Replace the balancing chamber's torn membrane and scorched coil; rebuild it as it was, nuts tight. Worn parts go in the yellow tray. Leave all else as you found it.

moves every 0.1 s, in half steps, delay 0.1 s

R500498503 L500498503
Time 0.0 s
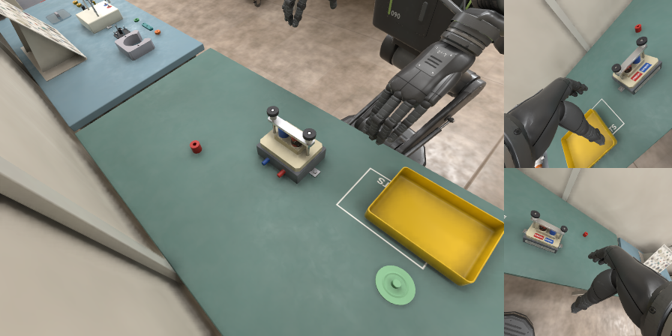C556 R532587420500600500412500452096t515488623i521606624m504606625r487607622l472604602e529543507 L560599339500600500588500548096t515512623i521394624m504394625r487393622l472396602e641596328

B504500504
B514500513
B527501524
B539502535
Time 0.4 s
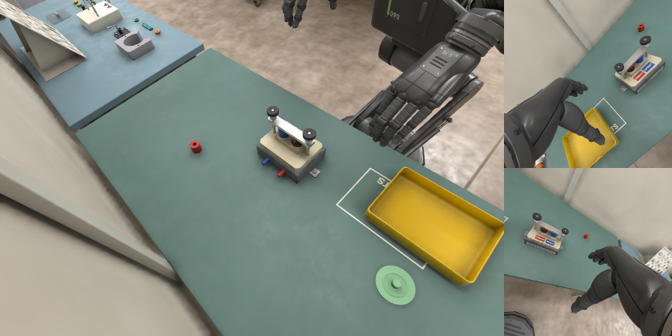C556 R531587416500600500413500450096t515488623i521606624m504606625r487607622l472604602e526543505 L561599336500600500587500550096t515512623i521394624m504394625r487393622l472396602e641596327

B548503543
B553503548
B554504549
B550504546
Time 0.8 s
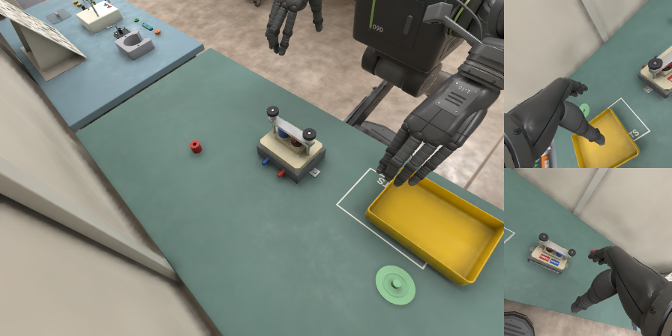C556 R520587391500600500420500439096t515488623i521606624m504606625r487607622l472604602e506543481 L559600316500600501579499561096t515512623i521394624m504394625r487393622l472396602e642596319

B542503539
B532501530
B520501518
hold
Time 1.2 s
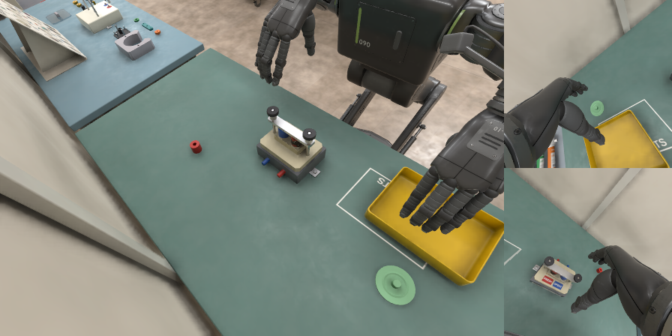C556 R514587370500600501428501431096t515488623i521606624m504606625r487607622l472604602e490543456 L562600299500600501572499569096t515512623i521394624m504394625r487393622l472396602e644596311

hold
hold
hold
hold
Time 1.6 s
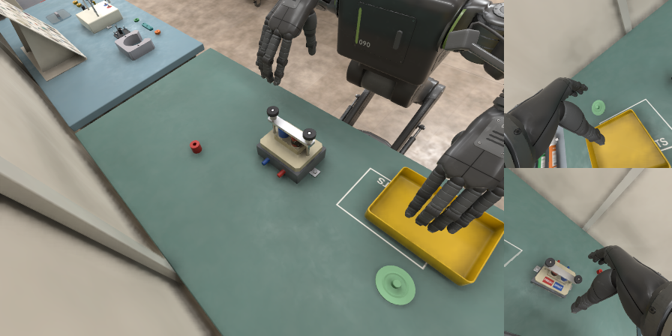C556 R515587370500600500428500431096t515488623i521606624m504606625r487607622l472604602e489543454 L563599300500600500572500569096t515512623i521394624m504394625r487393622l472396602e645596310

hold
hold
hold
R501498504 L501496504
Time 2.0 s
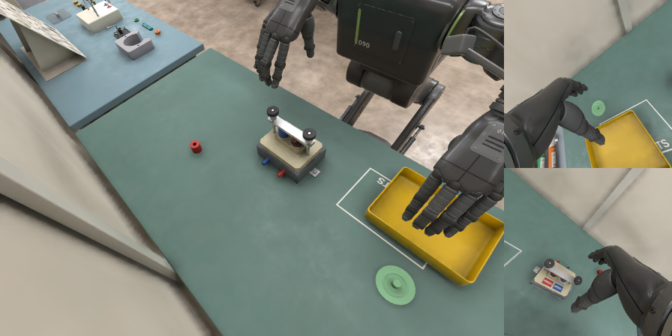C556 R514587369500600500428500431096t515488623i521606624m504606625r487607622l472604602e488543453 L562600299500600501572499569096t515512623i521394624m504394625r487393622l472396602e644596310

R500498503
L494498499496502501500
L487498497491504502500
L482496497487506503500
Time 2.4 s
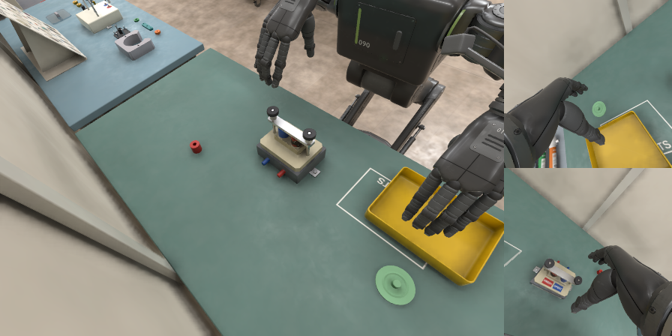C556 R514587369500600500428500431096t515488623i521606624m504606625r487607622l472604602e488543453 L561599299500600499573501569096t515512623i521394624m504394625r487393622l472396602e644596310

L476494496481510505500
L469492494475512507500
L462488492469516507500e494496499
L457484491464518506500
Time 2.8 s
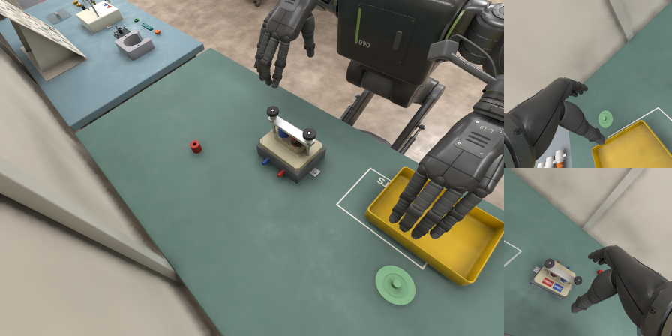C556 R514587369500600500428500431096t515488623i521606624m504606625r487607622l472604602e488543453 L554598296494598481578516560096t515512623i521394624m504394625r487393622l472396602e642596310

L452480495458522508500
L446476500452526508500
L443470505445530508500e493502498
L437464515441532509500e490500498
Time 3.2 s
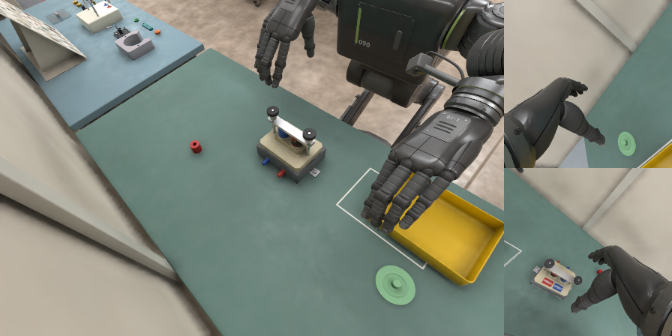C556 R514587369500600500428500431096t515488623i521606624m504606625r487607622l472604602e488543453 L544594294485588455585535539096t515512623i521394624m504394625r487393622l472396602e640597309

L436458526435536509500e490504498
L436452539428538509500e489502499
L441450548422538509500
L448448550418538507500
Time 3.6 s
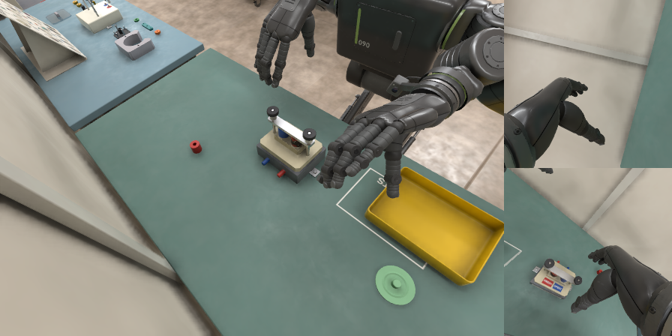C556 R514587369500600500428500431096t515488623i521606624m504606625r487607622l472604602e488543453 L530584298464556425587549495096t515512623i521394624m504394625r487393622l472396602e638597309

L459450538414532505500
L472454523410524503500
L487464503406516501500
L498474488402510496500
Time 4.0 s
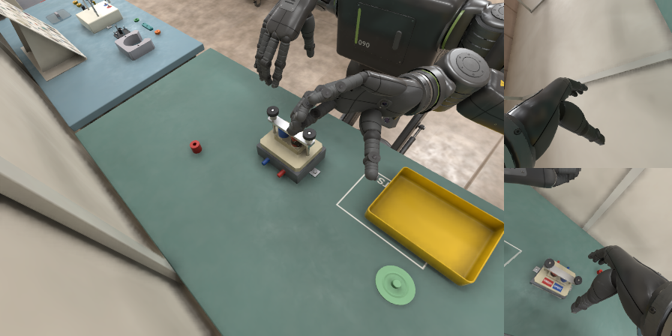C556 R514587369500600500428500431096t515488623i521606624m504606625r487607622l472604602e488543453 L521571304445494417580526446096t515512623i521394624m504394625r487393622l472396602e639600309

L506490482397506490500
L507502487389504484500
L506516498380502478500
L503520510373502476500
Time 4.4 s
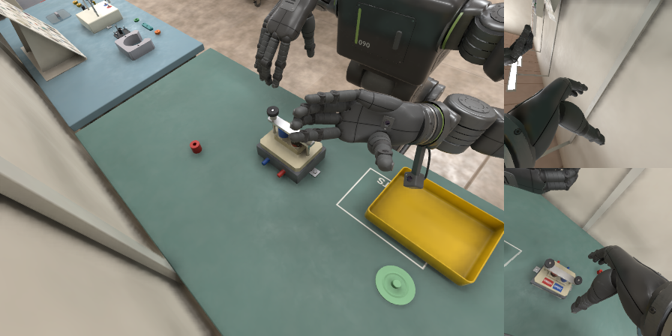C556 R514587369500600500428500431096t515488623i521606624m504606625r487607622l472604602e488543453 L522569301440448439578479441096t515512623i521394624m504394625r487393622l472396602e645602310

L499524521369504477500
L496524527374504481500
L496530524378504482500e498514501
L498536520382506484500e497510500
